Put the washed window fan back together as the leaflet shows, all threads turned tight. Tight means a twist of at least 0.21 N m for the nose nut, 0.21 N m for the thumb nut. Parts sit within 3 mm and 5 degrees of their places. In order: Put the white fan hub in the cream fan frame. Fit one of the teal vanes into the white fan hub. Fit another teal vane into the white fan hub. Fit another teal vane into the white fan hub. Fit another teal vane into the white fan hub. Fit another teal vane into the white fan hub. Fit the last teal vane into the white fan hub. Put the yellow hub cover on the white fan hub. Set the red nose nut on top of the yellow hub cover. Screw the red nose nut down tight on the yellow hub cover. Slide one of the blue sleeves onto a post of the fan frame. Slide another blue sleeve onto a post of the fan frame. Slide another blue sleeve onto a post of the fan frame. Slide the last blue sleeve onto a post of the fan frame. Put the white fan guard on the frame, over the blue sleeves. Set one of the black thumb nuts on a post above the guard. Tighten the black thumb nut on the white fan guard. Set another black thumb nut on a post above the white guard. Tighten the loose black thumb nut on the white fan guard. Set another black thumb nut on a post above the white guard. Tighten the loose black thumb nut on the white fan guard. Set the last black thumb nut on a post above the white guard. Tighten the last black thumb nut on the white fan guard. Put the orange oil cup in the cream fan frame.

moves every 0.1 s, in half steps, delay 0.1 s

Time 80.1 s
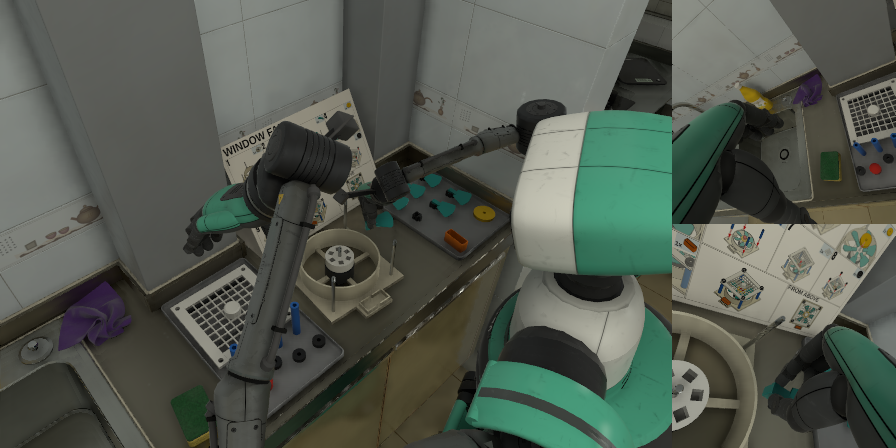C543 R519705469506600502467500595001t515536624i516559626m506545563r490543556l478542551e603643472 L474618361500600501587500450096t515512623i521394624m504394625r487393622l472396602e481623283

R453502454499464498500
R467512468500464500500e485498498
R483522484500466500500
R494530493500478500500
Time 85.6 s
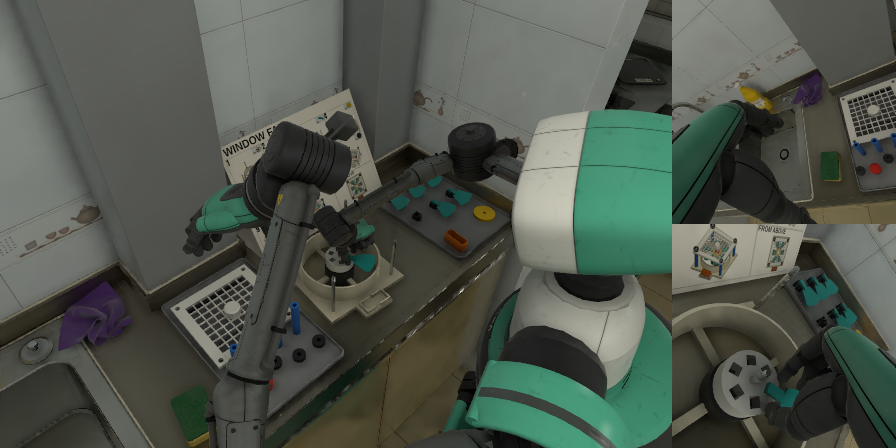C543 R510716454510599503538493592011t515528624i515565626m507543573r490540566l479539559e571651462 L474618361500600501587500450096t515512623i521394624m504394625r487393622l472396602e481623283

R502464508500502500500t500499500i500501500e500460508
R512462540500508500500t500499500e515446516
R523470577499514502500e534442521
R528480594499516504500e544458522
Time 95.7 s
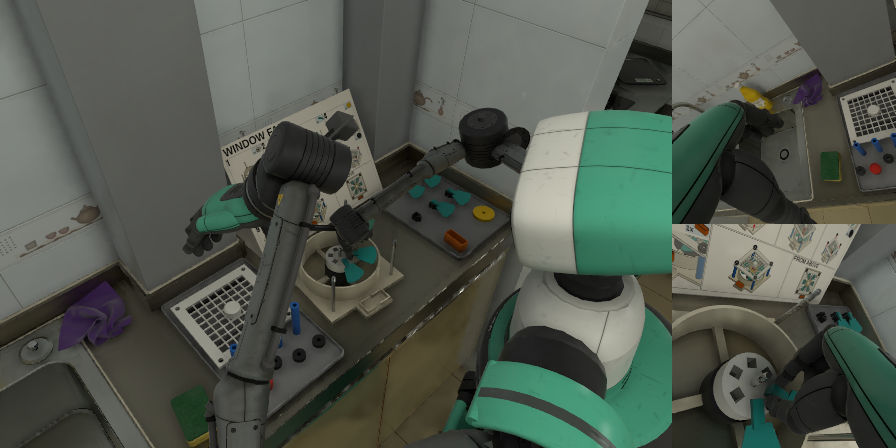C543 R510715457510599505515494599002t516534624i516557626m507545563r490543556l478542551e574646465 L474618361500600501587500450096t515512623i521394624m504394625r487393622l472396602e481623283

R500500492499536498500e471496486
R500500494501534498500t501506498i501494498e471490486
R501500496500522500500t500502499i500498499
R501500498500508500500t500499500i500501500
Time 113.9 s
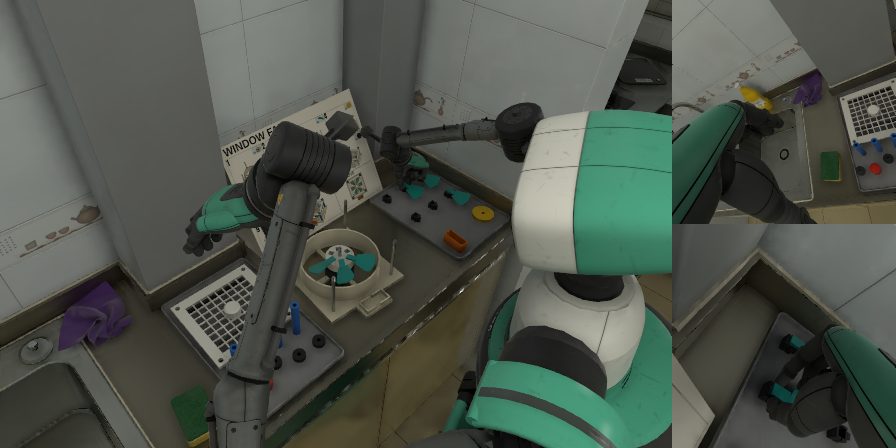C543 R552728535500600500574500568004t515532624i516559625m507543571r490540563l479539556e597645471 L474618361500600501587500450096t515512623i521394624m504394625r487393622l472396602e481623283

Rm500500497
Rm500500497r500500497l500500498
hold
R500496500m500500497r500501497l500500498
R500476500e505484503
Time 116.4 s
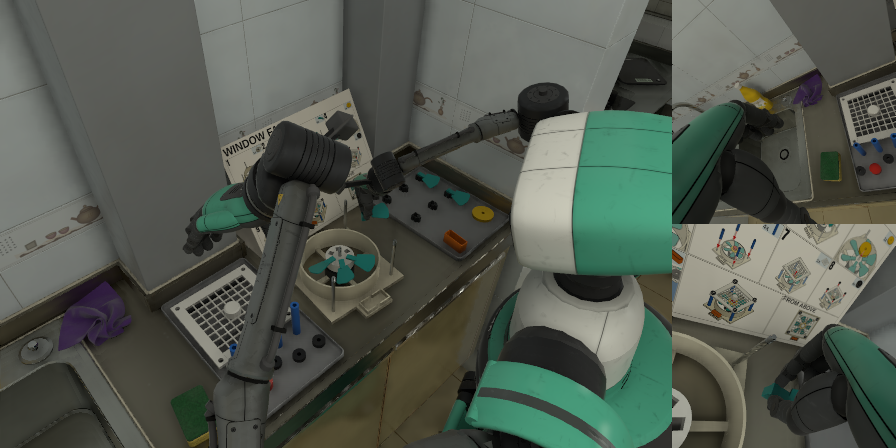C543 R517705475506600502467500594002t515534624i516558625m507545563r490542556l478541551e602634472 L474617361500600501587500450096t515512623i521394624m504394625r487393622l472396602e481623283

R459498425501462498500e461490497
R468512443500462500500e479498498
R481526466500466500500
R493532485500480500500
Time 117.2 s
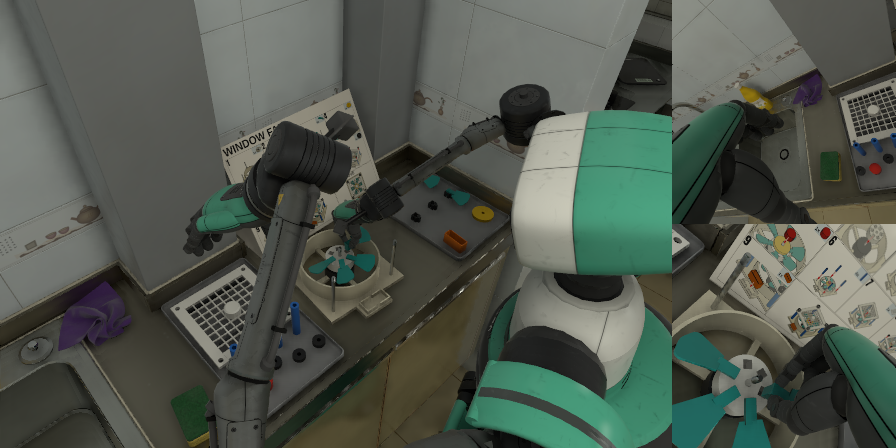C543 R509711461507600505437500578002t515534624i516558625m507545563r490542556l478541551e596635472 L474618361500600501587500450096t515512623i521394624m504394625r487393622l472396602e481623283

hold
hold
hold
R501504502506502507500
R501508504509504510500
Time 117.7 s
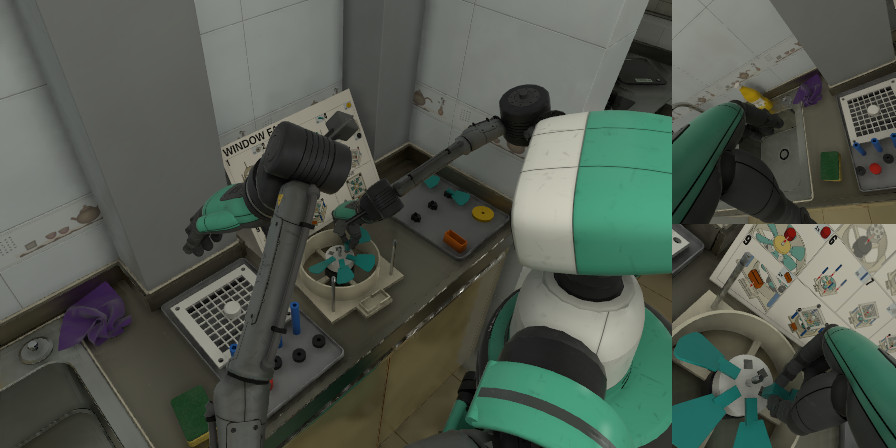C543 R509711461506600505438500578002t515534624i516558625m507545563r490542556l478541551e596635472 L474618361500600501587500450096t515512623i521394624m504394625r487393622l472396602e481623283

R503510503507502508500
R502510501
R500512500
R499514498
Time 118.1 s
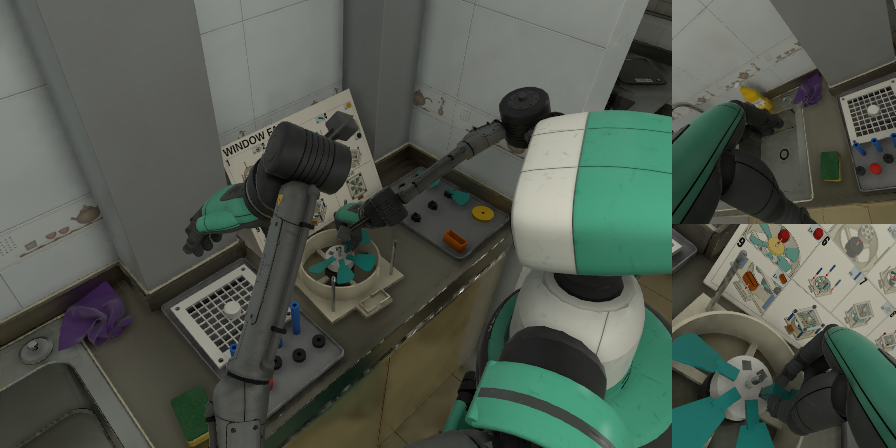C543 R509714462501600509439493579002t515534624i516558625m507545563r490542556l478541551e596637472 L474618361500600501587500450096t515512623i521394624m504394625r487393622l472396602e481623283

R499510498
hold
hold
hold
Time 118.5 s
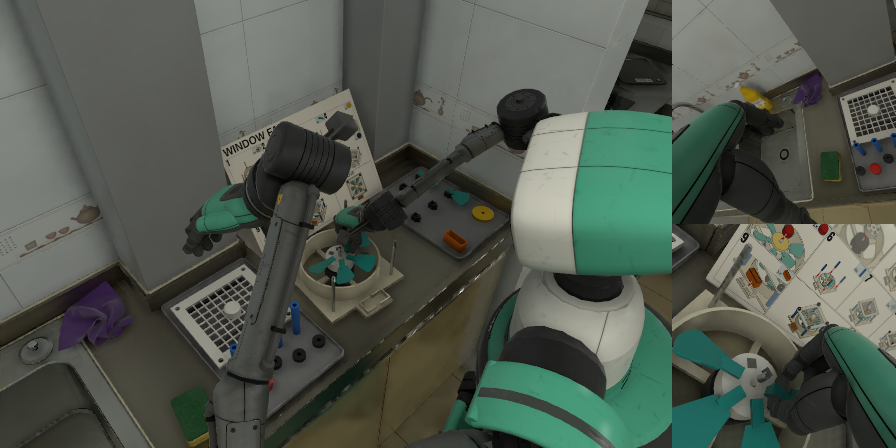C543 R509715461501600509439493579002t515534624i516558625m507545563r490542556l478541551e596637472 L474618361500600501587500450096t515512623i521394624m504394625r487393622l472396602e481623283

hold
R500502500
R500504500500504500500
R503502497500516500500
R505500494500528500500
R505500494499536498500e460496493
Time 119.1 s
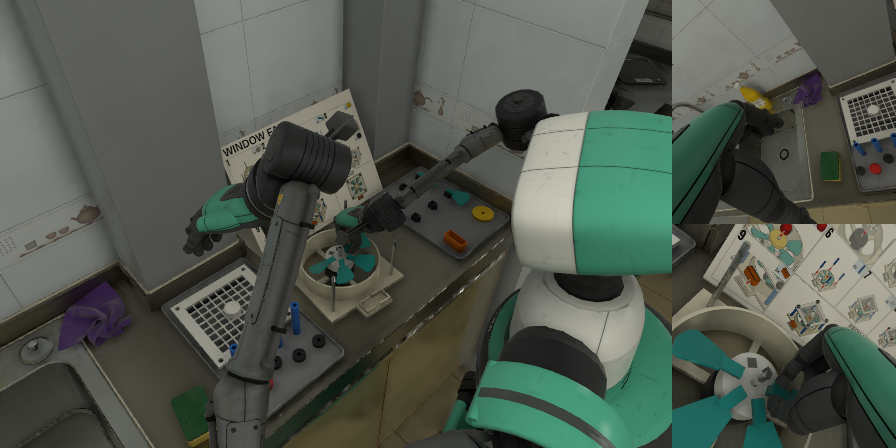C543 R509716461502600509445493583002t515534624i516558625m507545563r490542556l478541551e593638471 L474618361500600501587500450096t515512623i521394624m504394625r487393622l472396602e481623283

R505500494499538498500
R504500493501536498500
R504500493502536499500
R504500493500536500500
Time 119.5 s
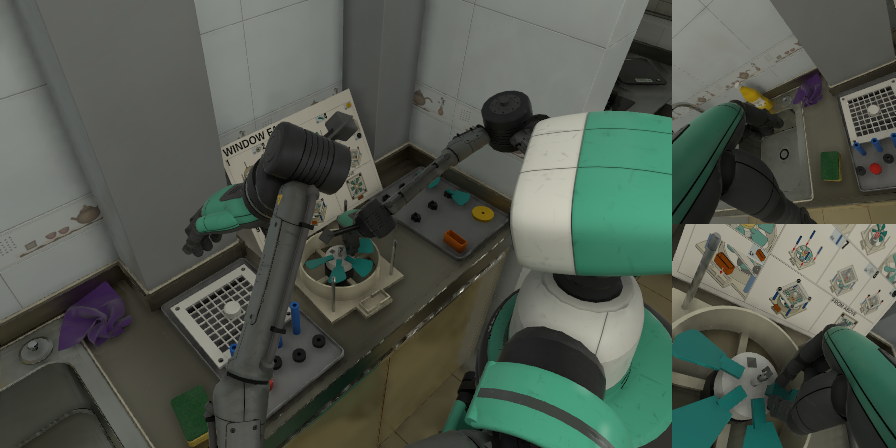C543 R510716460505600509469493595002t515534624i516558625m507545563r490542556l478541551e585639469 L474618361500600501587500450096t515512623i521394624m504394625r487393622l472396602e481623283

R504500493499536498500
R502500491499536498500
R502500493499538498500
R502500493500538500500
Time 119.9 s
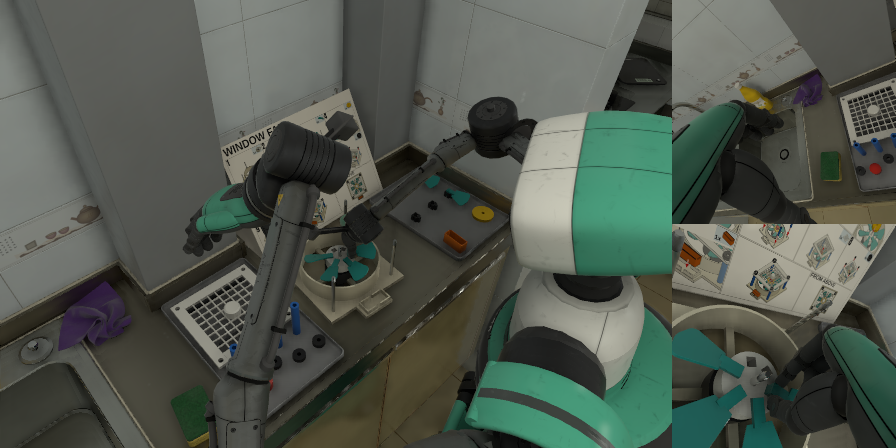C543 R511716458507600507495494600002t516534624i516558625m507545563r490542556l478541551e578641467 L474618361500600501587500450096t515512623i521394624m504394625r487393622l472396602e481623283

R502500491500536500500e469504486
R502500491499536498500
R500500492499536498500
R500500492499536498500
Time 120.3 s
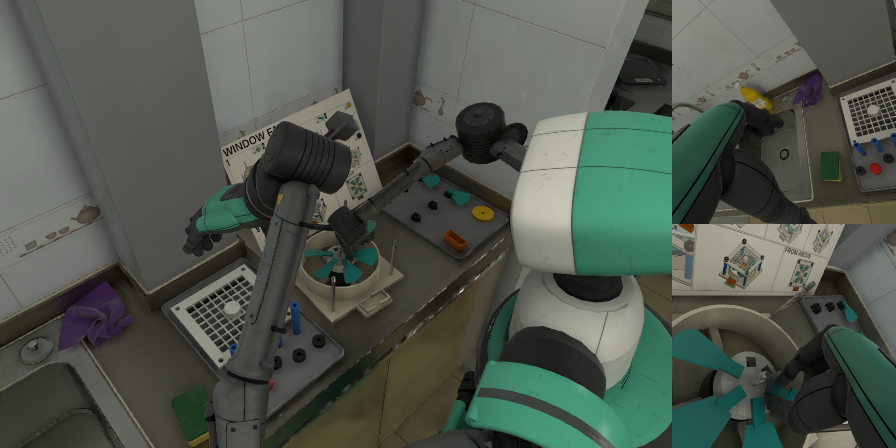C543 R511716456508600505519494598002t516534624i516558625m507545563r490542556l478541551e574642465 L474618361500600501587500450096t515512623i521394624m504394625r487393622l472396602e481623283

R500500494500534500500t501505499i501495499m500500499
R501500496500522500500t500502500i500498500m500500499
Rt500499500i500501500m500500501
Rt500499500m500500501
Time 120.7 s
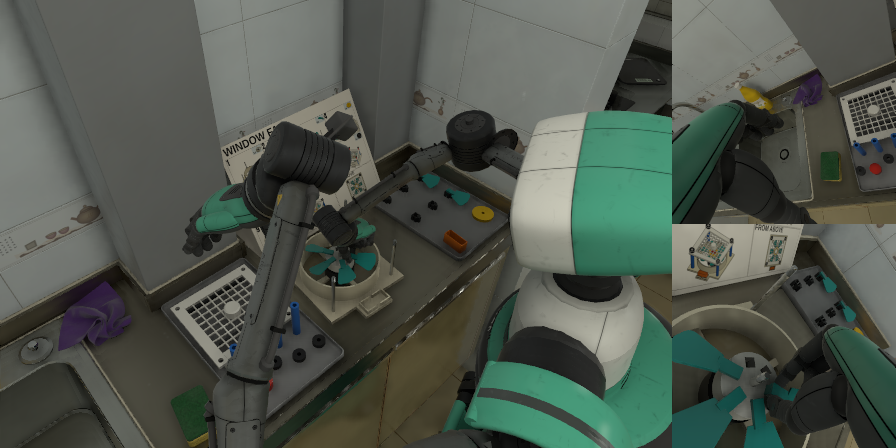C543 R511716455509600503541494591002t516534624i516558626m507545563r490542556l478541551e569645463 L474618361500600501587500450096t515512623i521394624m504394625r487393622l472396602e481623283

Rt500498500i500502500
Rt500497500i500502500
Rt499496500i499503500
Rt499496500
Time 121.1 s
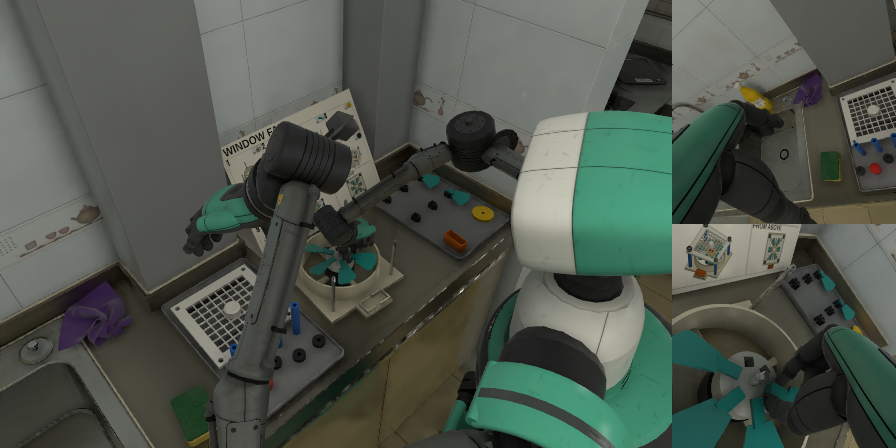C543 R511716455509600503541494591005t516532624i516561626m507545564r490542556l478541551e569645463 L474618361500600501587500450096t515512623i521394624m504394625r487393622l472396602e481623283

Rt500496500
hold
Rt500497500
hold
hold
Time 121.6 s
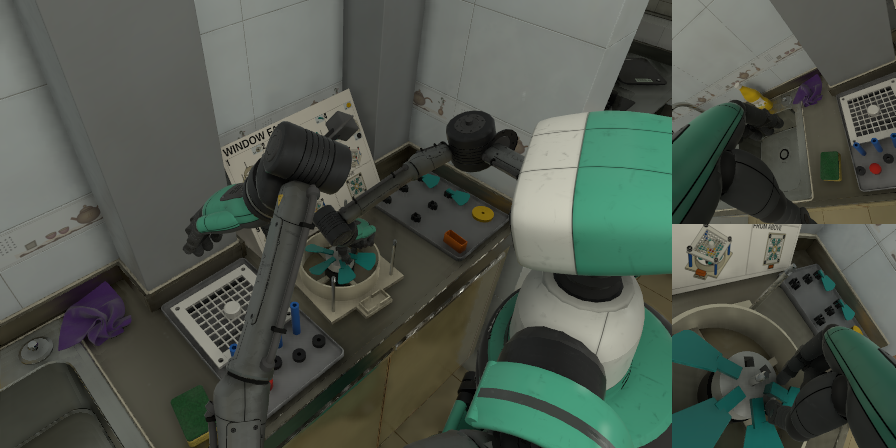C543 R511716455509600503541494591010t515528623i515563626m507545564r490542556l478541551e569645463 L474618361500600501587500450096t515512623i521394624m504394625r487393622l472396602e481623283

hold
R500480500t500500501e498478501
R503464503t500498501i500503500m500500502r500499502l500499501e499460502
R515464516501504502500t500500501m500501504r500500504e513456509
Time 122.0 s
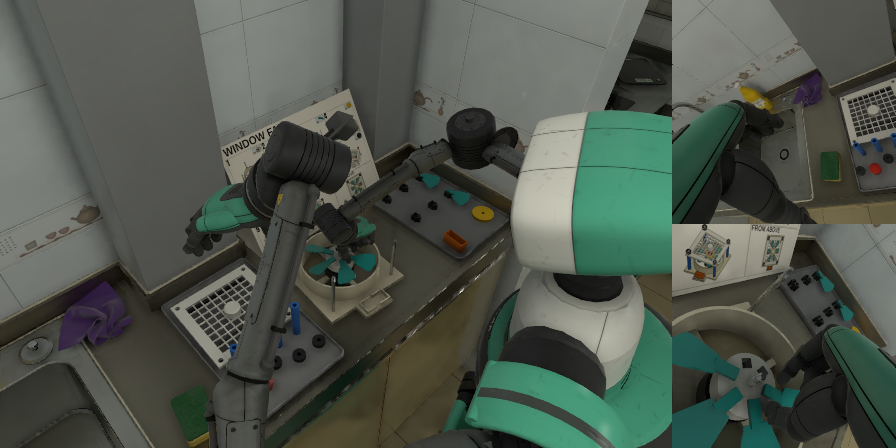C543 R511712455509600503541494591011t515527624i515563626m507545564r490542557l478541551e569640463 L474617361500600501587500450096t515512623i521394624m504394625r487393622l472396602e481623283

R535476531501508502500m499501504r500499503l501498505e532464517
R558482554501508502500m499499506r500499506l501499504e561474528
R573486570498508501500i500501500m499499504e581486532
R568488565498510501500r500499505l500500502e579492526
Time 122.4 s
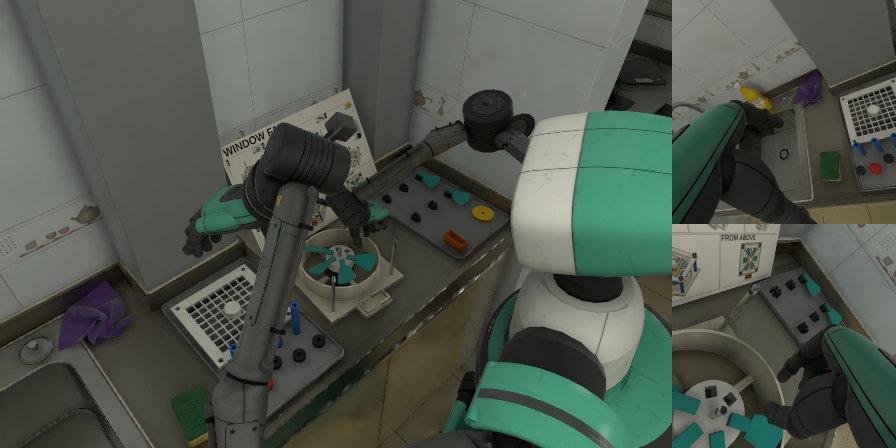C543 R520708463508600502545494589012t515527625i515566626m506544570r490541562l479539556e576635467 L473618360500600501587500450096t515512623i521394624m504394625r487393622l472396602e481623283

R555492552501510502500m500500502r500500502e566496518
R552494549501510502500m500500502r500500502l500500502e565498514
R556494554501510502500m500500502e571500512
R559496557501508502500m500500502l500500502e569500508
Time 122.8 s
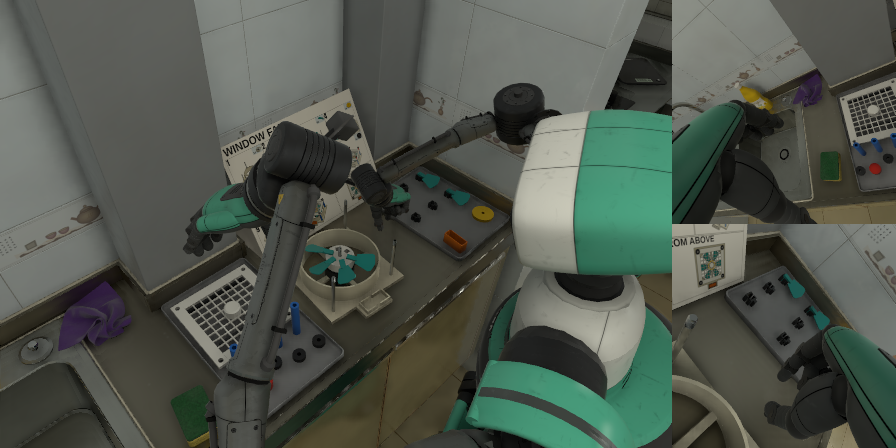C543 R532707475506600501552496585013t515527625i515567626m506544572r490540566l478539558e592634471 L474618361500600501587500450096t515512623i521394624m504394625r487393622l472396602e481623283

R561498557500508500500
R559500557501508502500
R561502557501510502500l501500501
R560504555501510502500
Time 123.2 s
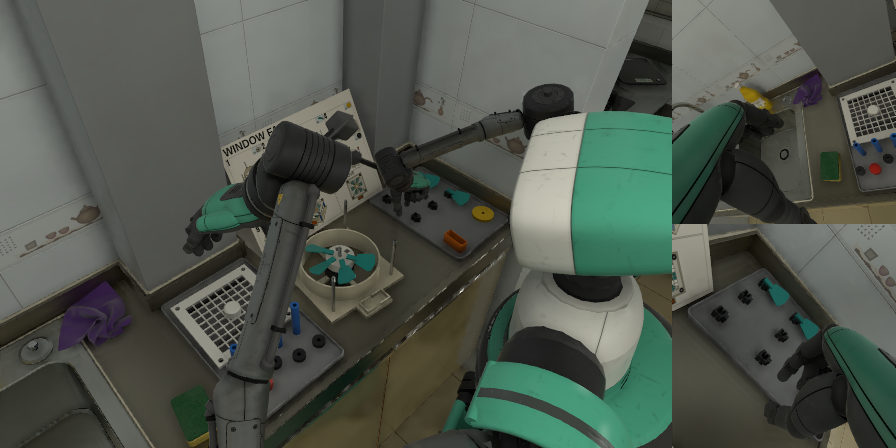C543 R547707489505600500558497581013t515527625i515567626m506544574r490540566l478539559e611635472 L474617361500600501587500450096t515512623i521394624m504394625r487393622l472396602e480623284

R558506556501510502500
R559508557501508502500
R559510557501508502500
R558512556501510502500
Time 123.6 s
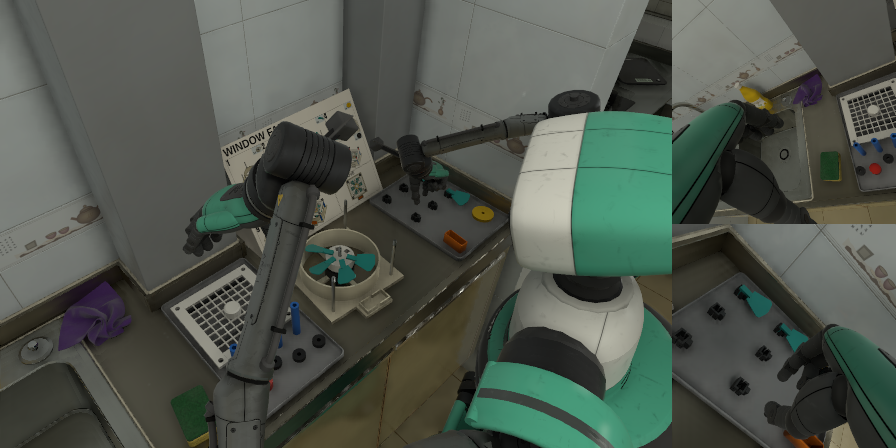C543 R560709501503600500563498577013t515527625i515567626m506544574r490540566l479539560e623637470 L474618361500600501587500450096t515512623i521394624m504394625r487393622l472396602e480623284

R558514556501510502500
R558516556501510502500
R558518556501508502500
R558520554501508502500
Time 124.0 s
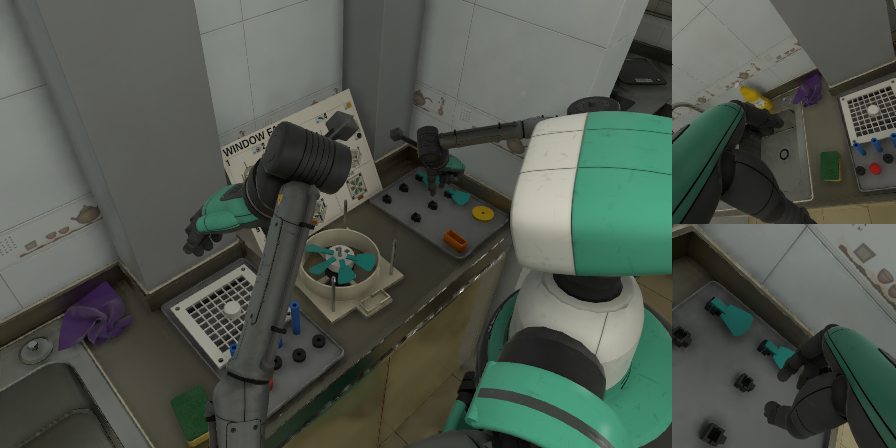C543 R572712512502600499569500573013t515527625i515567626m506544574r490540566l479539560e631639467 L474618361500600501587500450096t515512623i521394624m504394625r487393622l472396602e480623284

R558520554501510502500
R558522554502510501500
R553522551502508501500
R534518529
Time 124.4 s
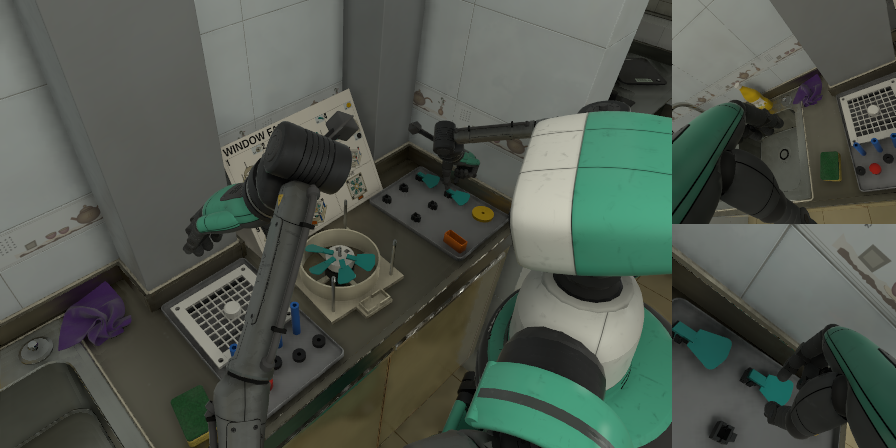C543 R583716522501600500573500569013t515527625i515567626m506544574r490540566l479539560e635640466 L474618361500600501587500450096t515512623i521394624m504394625r487393622l472396602e480623284

R511512509
R500506500
hold
hold
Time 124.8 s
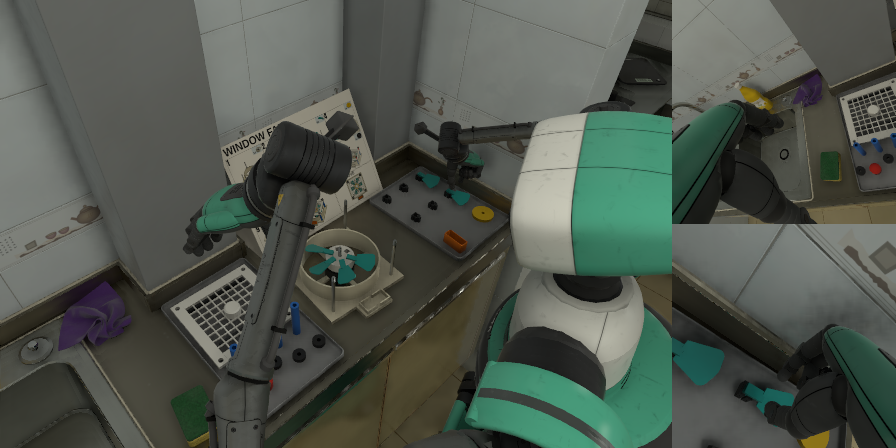C543 R586719525500600500573500568013t515527625i515567626m506544574r490540566l479539560e635640466 L474618361500600501587500450096t515512623i521394624m504394625r487393622l472396602e481623284

hold
R492508509
R484520515
R483530513
R490534507
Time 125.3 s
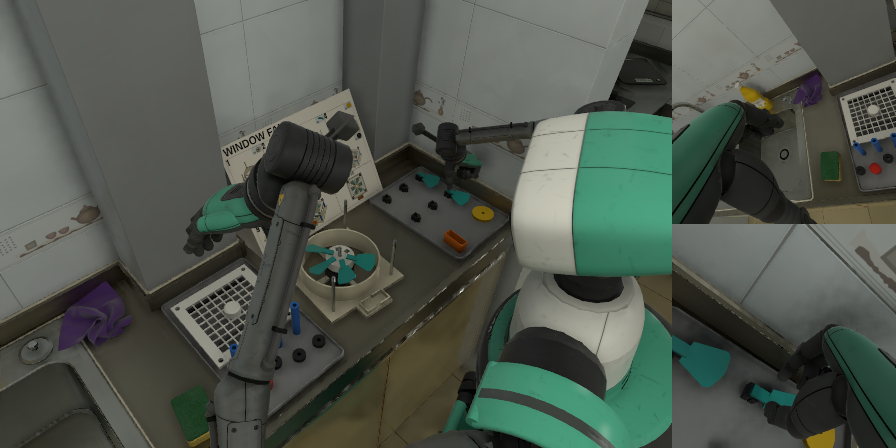C543 R584722527500600500573500568013t515527625i515567626m506544574r490540566l479539560e631640467 L474617361500600501587500450096t515512623i521394624m504394625r487393622l472396602e481623284

R497530503
R500522500e485496507
R500510500
hold
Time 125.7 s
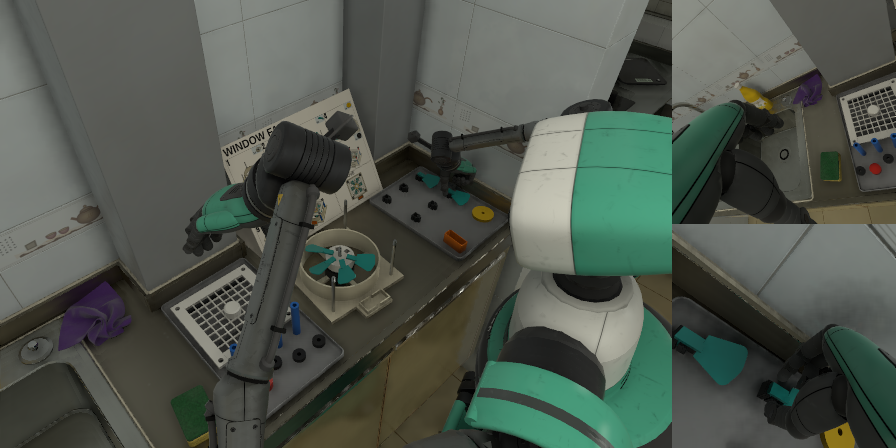C543 R583727528500600500573500568013t515527625i515567626m506544574r490540566l479539560e627640469 L474617361500600501587500450096t515512623i521394624m504394625r487393622l472396602e481623283

hold
Rt500504500i500496500
Rt500506500i500494500
Ri500494500
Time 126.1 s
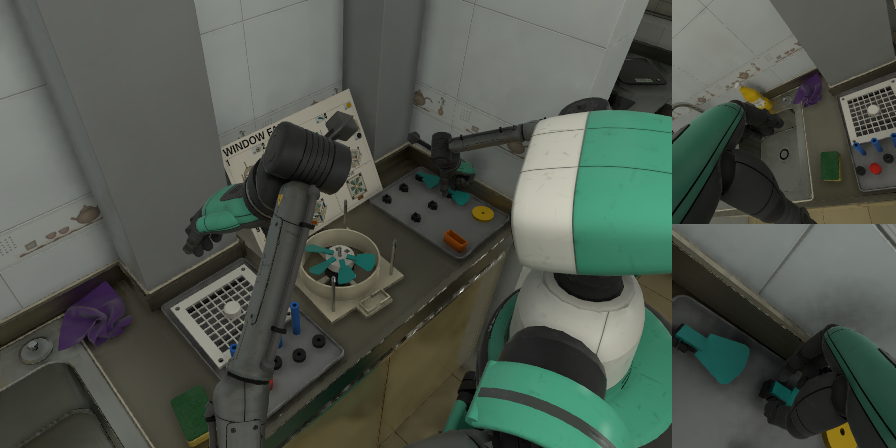C543 R583727528500600500573500568010t515529625i515565626m506544574r490540566l479539560e627640469 L474618361500600501587500450096t515512623i521394624m504394625r487393622l472396602e481623283

Rt500505500i501493500
Rt500505500i500498500
Rt500505500i500499499
Rt500504499i501492498l500500499
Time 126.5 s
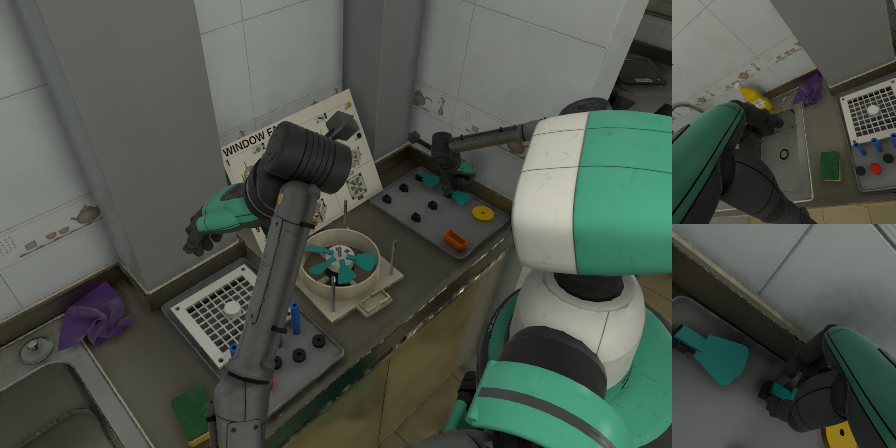C543 R583727528500600500573500568003t515534625i515562627m506544574r490540566l479539560e628640468 L474617361500600501587500450096t515512623i521394624m504394625r487393622l472396602e481623283

Rt500507497i502488496m500500497r500500497l500500497
hold
R500502500498500501500i501490497m500500497r500500497
Rt501508498m500500497r500500497l500500498
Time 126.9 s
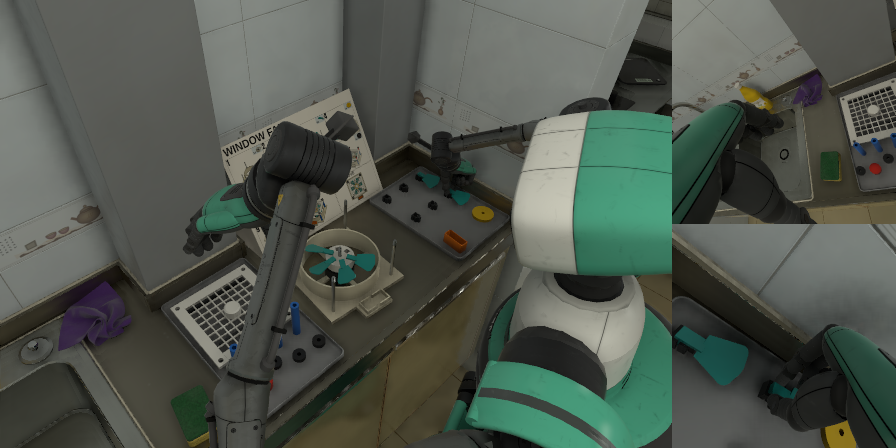C543 R583727528500600500573500568001t515535624i516559625m506544572r490540564l479539557e628640468 L474617361500600501587500450096t515512623i521394624m504394625r487393622l472396602e481623283

Rt501509497m500500497l501501498
R499502498m500500497r500500497l501501498
R499498498m500500497r500500497l501501498
R500478500
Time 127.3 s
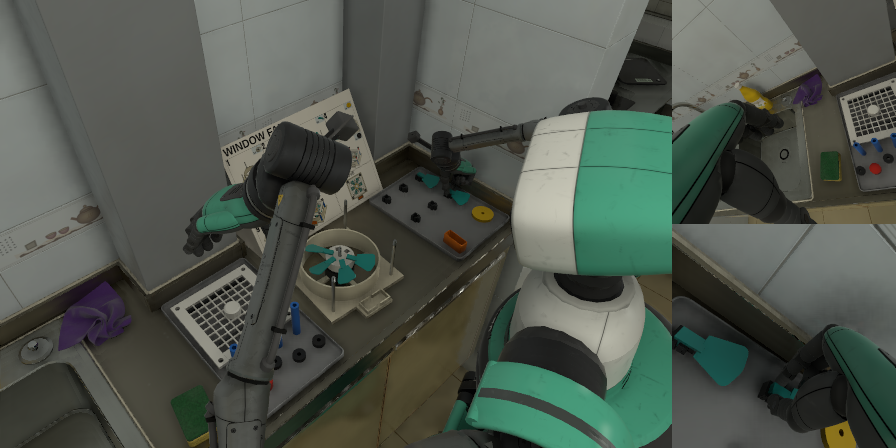C543 R583727528500600500573500568001t515536624i516559626m506544568r490540560l479540555e628640468 L474618361500600501587500450096t515512623i521394624m504394625r487393622l472396602e481623283

R498458499500498500500m500500497r500501497l500500498
R488456487500486500500
R473464473500474500500m500500497l500500498
R451468454499470498500
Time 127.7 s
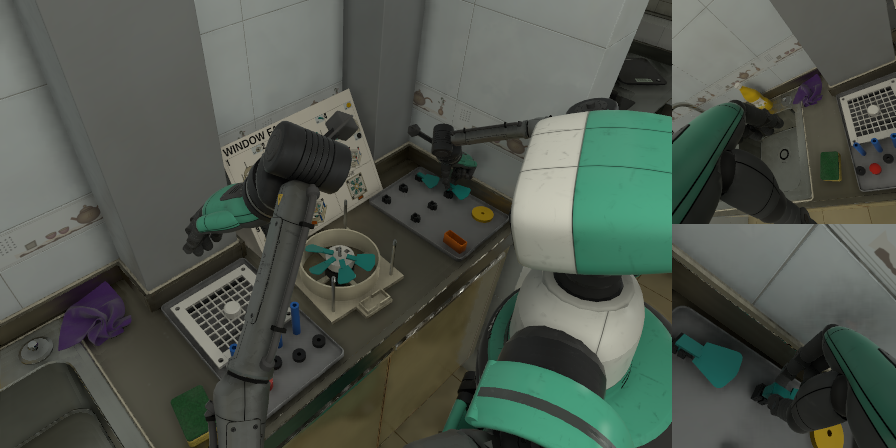C543 R582721527500600499571500571001t515535624i516559626m506545565r490541558l479541553e631639467 L474618361500600501587500450096t515512623i521394624m504394625r487393622l472396602e481623283

R434468440499468498500m500501498r499501499l500501499
R435472442499468498500
R445478450498468499500
R450480452498468499500r500502499
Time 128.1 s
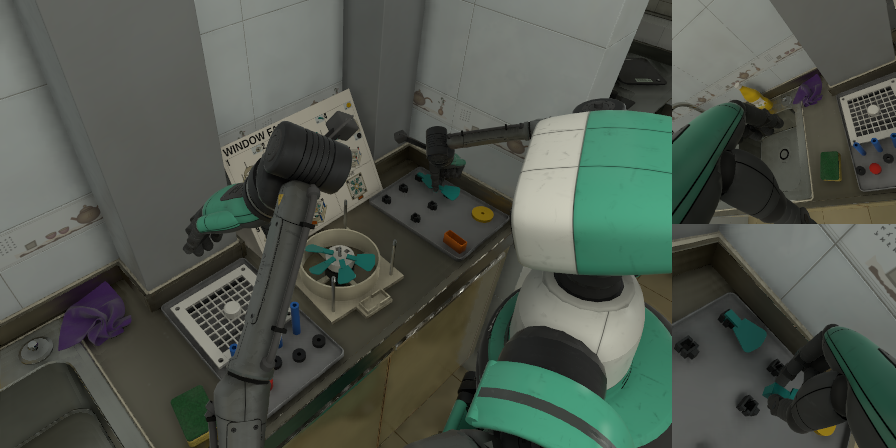C543 R568714515502600499550500587001t515535624i516559626m506546563r490542556l478541551e632639467 L474618361500600501587500450096t515512623i521394624m504394625r487393622l472396602e481623283

R450480452498468501500
R448480451500468500500
R447482449499468498500
R445484448499468498500
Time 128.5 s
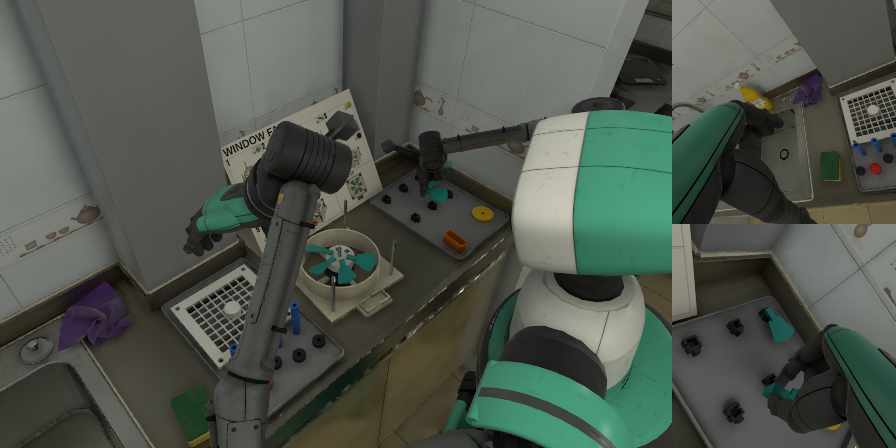C543 R557710504503600499528500596001t515535624i516559626m506546563r490543556l478542551e630638468 L474617361500600501587500450096t515512623i521394624m504394625r487393622l472396602e481623283

R443484448499468498500
R445486448499470498500
R445488448499470498500e472488511
R448492451498468501500
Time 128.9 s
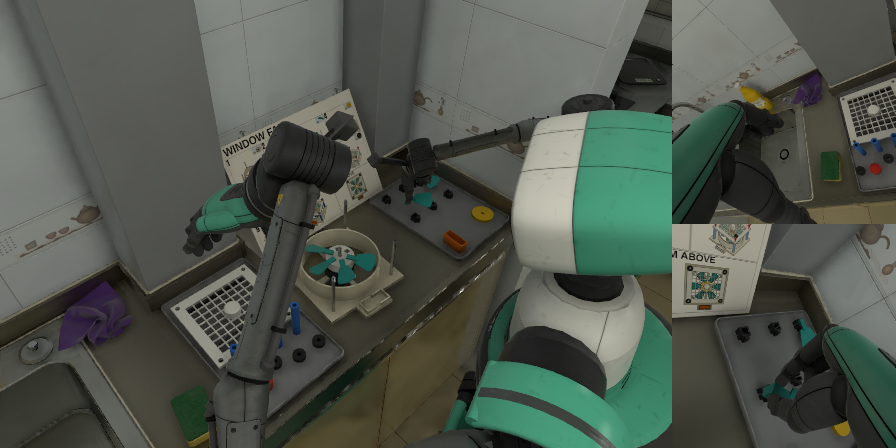C543 R547707495505600500508500600001t515535624i516559626m506546563r490543556l478542551e626638469 L474618361500600501587500450096t515512623i521394624m504394625r487393622l472396602e481623283

R451492454500468500500
R450494450499468498500
R442494446499468498500
R439494443500468500500
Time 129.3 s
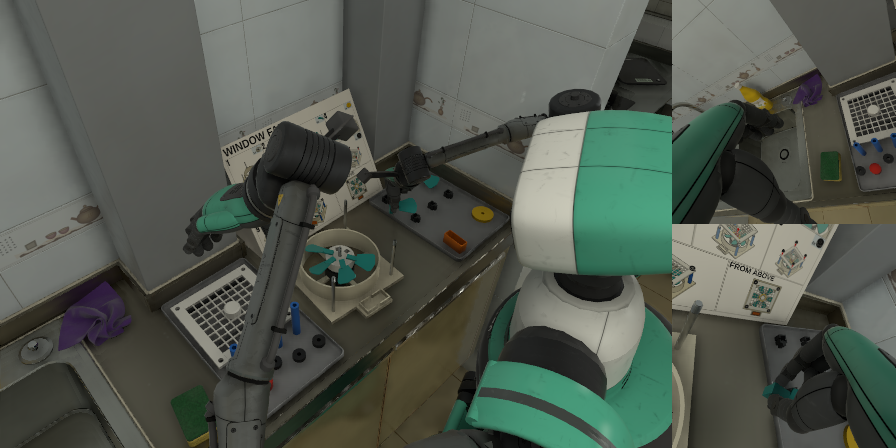C543 R534705483506600501482500598001t515535624i516559626m506546563r490543556l478542551e617636471 L474617361500600501587500450096t515512623i521394624m504394625r487393622l472396602e481623283

R438494441500468500500e452488506
R441494443500468500500e449488503
R442494446501468498500e451490502
R439494443499468498500e448490501
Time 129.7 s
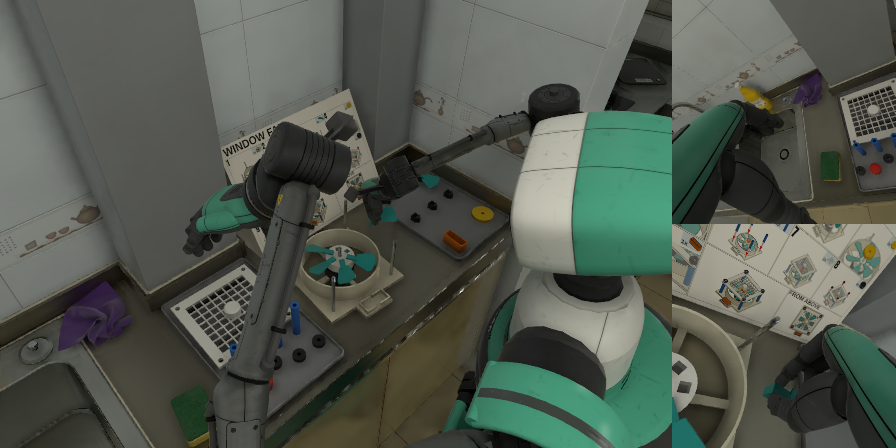C543 R521704471507600503459500591001t515535624i516559626m506546563r490543556l478542551e606634472 L474617361500600501587500450096t515512623i521394624m504394625r487393622l472396602e481623283

R441500443500468500500e445494498
R455512455500468500500
R474524475500472500500
R491532490500482500500
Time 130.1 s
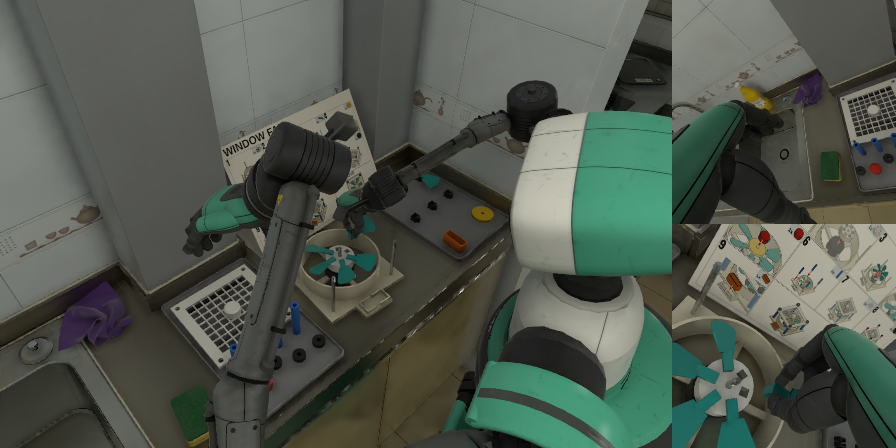C543 R510706461507600505439500579001t515535624i516559626m506546563r490543556l478542551e597634472 L473618361500600501587500450096t515512623i521394624m504394625r487393622l472396602e481623283

R499532498
R502520499
R500506500
hold
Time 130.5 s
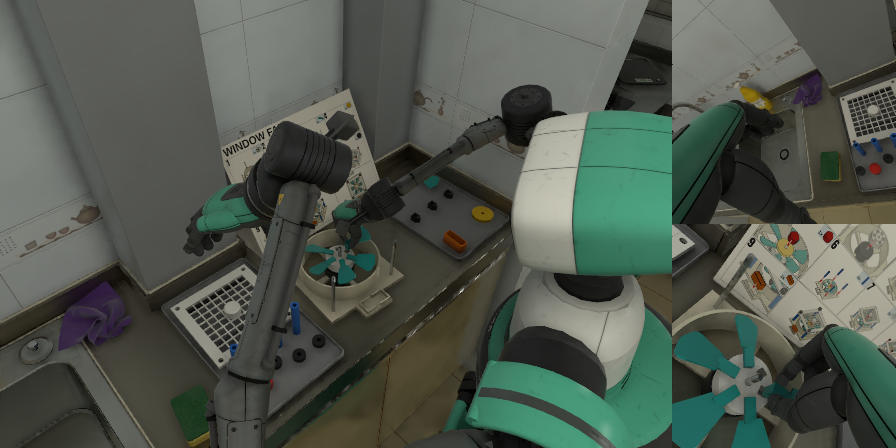C543 R509711461507600506435500576001t515535624i516559626m506546563r490543556l478542551e597635472 L474617361500600501587500450096t515512623i521394624m504394625r487393622l472396602e481623283

hold
R500504500504504505500
R501508502507506510500
R500510500507504508500
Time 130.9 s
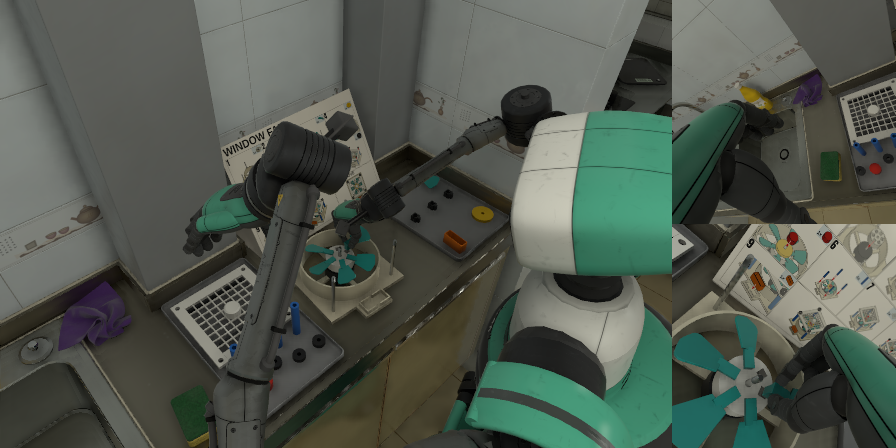C543 R509711461504600507436497577001t515535624i516559626m506546563r490543556l478542551e597636472 L474618361500600501587500450096t515512623i521394624m504394625r487393622l472396602e481623283

R500510500
R500514500
R500516500
R502510499
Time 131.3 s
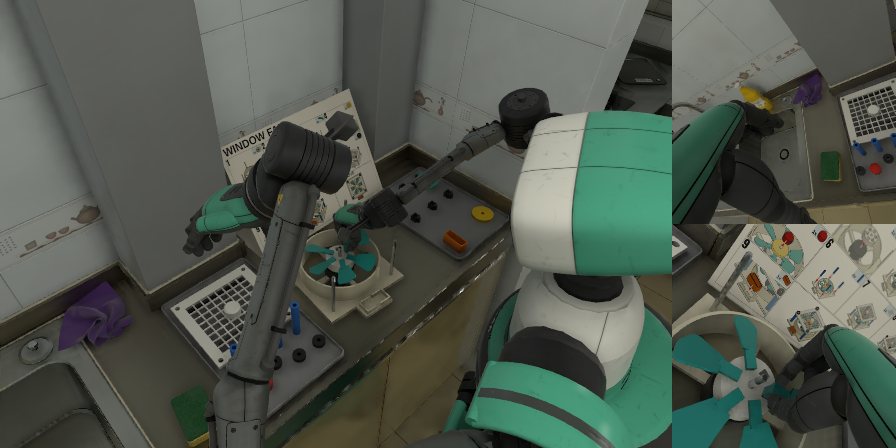C543 R509714461502600509437494578001t515535624i516559626m506546563r490543556l478542551e596637472 L474618361500600501587500450096t515512623i521394624m504394625r487393622l472396602e481623283

hold
hold
hold
hold
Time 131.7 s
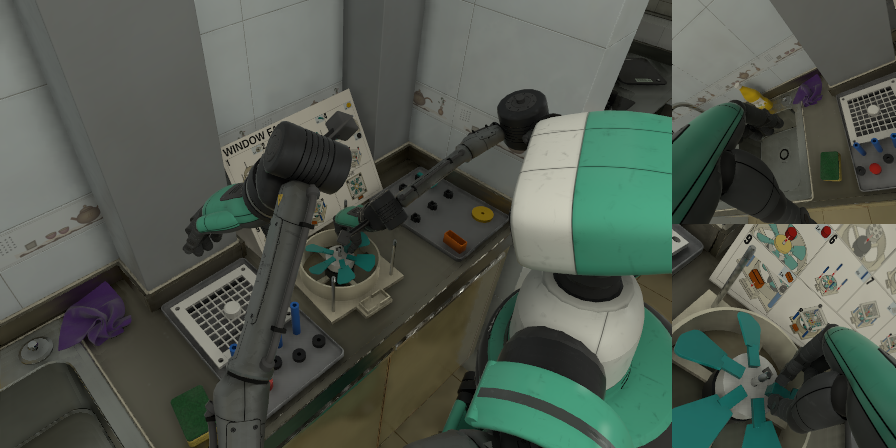C543 R509715461502600509437494578001t515535624i516559626m506546563r490543556l478542551e596638472 L474618361500600501587500450096t515512623i521394624m504394625r487393622l472396602e481623283

R500500500
R500502500500502500500
R501502498500514500500
R503500495499530498500t502508498e467498495
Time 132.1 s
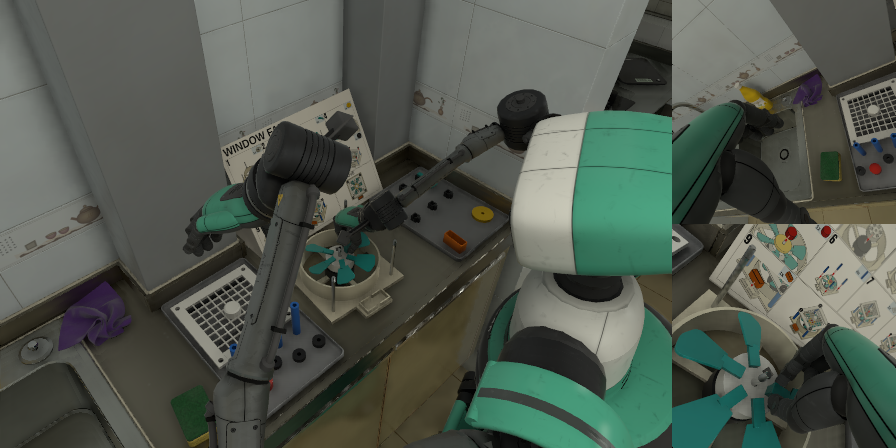C543 R509715461502600509438494579001t515535624i516559626m506546563r490543556l478542551e595638472 L474618361500600501587500450096t515512623i521394624m504394625r487393622l472396602e481623283

R504500493499536498500
R504500493502538499500
R504500493502538499500
R504500493499538498500
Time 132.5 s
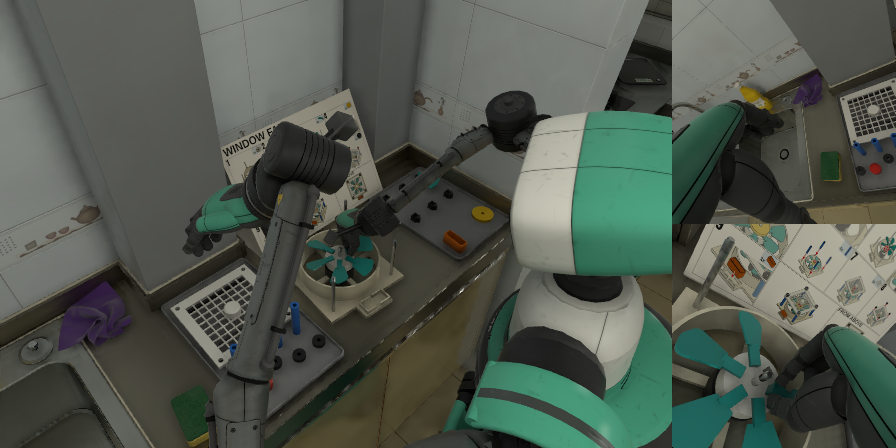C543 R510715459504600509461494592002t516535624i516559626m506546563r490543556l478542551e587639470 L474618361500600501587500450096t515512623i521394624m504394625r487393622l472396602e481623283

R502500493499538498500e461500489
R502500493499536498500
R502498493500536500500
R502500493500538500500
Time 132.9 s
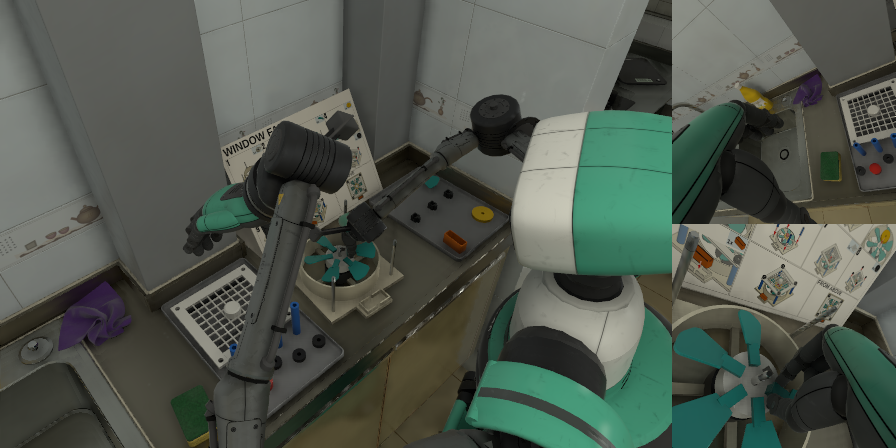C543 R510715458507600507488494599002t516535624i516559626m506546563r490543556l478542551e580640468 L474618361500600501587500450096t515512623i521394624m504394625r487393622l472396602e481623283

R500500494499538498500
R500500492499538498500
R500500492499538498500
R500500492499536498500
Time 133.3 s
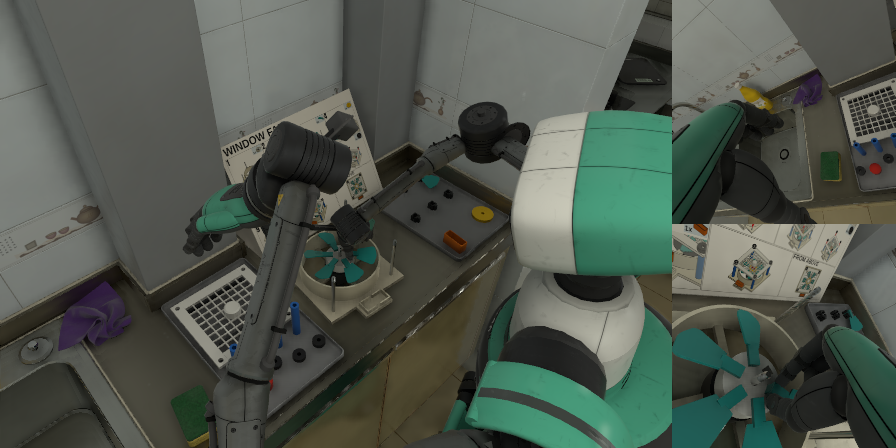C543 R510715456509600504516494599002t516535624i516559626m506546563r490543556l478542551e573643465 L474618361500600501587500450096t515512623i521394624m504394625r487393622l472396602e481623283

R498500492502536499500
R498500494500534500500t500506498i501494498e475506487
R501500496500522500500t500502499i500498499
Rt500499500i500501500
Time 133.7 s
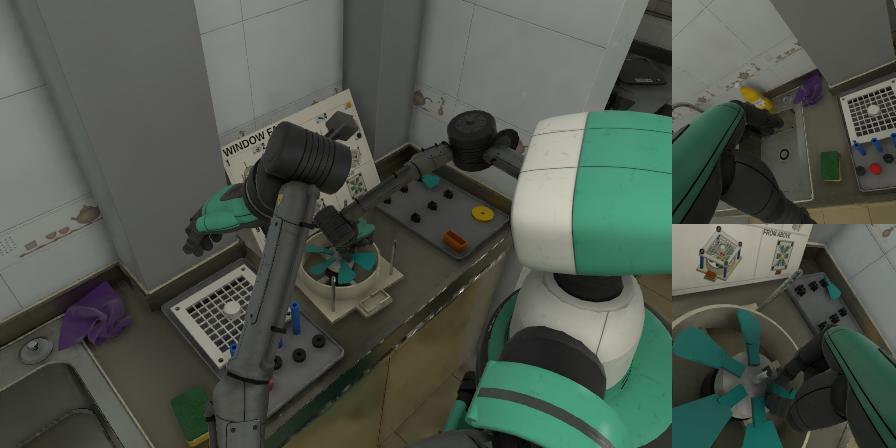C543 R510715455510600502540494592002t516535624i516559626m506546563r490543556l478542551e569644462 L474618361500600501587500450096t515512623i521394624m504394625r487393622l472396602e481623283

Rt500499500
Rt500498500i500502500
Rt500498500i499503500
Rt500496500i499505500m500500502r500499501l500499501
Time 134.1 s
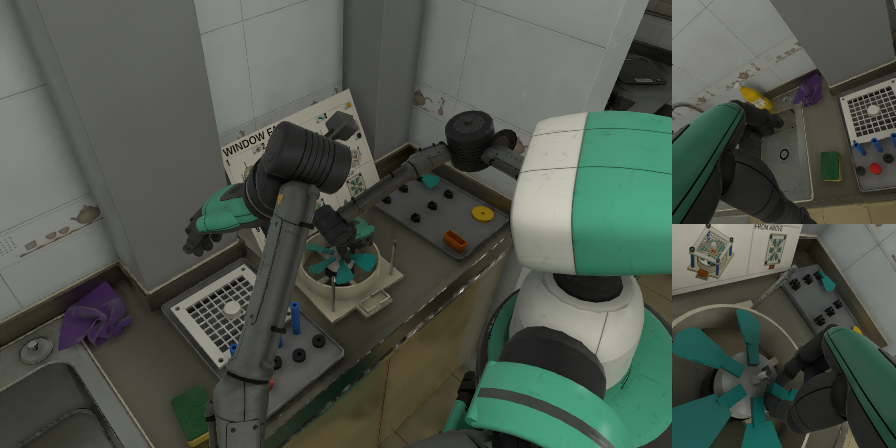C543 R510715454510600502541494591005t516533624i516560626m506546563r490543556l478542551e569644462 L474617361500600501587500450096t515512623i521394624m504394625r487393622l472396602e481623283

Rm500501504r500499502l500499504
Rt499498500m500499505r500498506l500499503
Rt499499500m500498507r500499504l501499506
Rm500498506r500497504l501499504
